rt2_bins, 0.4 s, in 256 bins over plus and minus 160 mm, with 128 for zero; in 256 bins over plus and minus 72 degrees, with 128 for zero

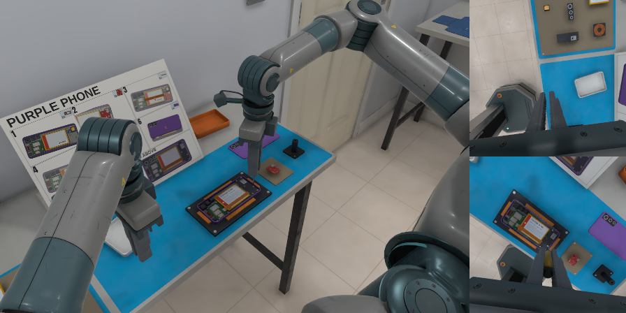R 512 40 935, 0 0 -100, 46 -89 0, 14. L 477 391 976, 0 0 -100, 100 0 0, 9. Base. Camera 83 537 1545, 53 -53 -66, -70 -71 0

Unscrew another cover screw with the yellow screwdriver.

0 126 128 129 128 128 44 255 128 128 128 128 128 128 236 128 128 128
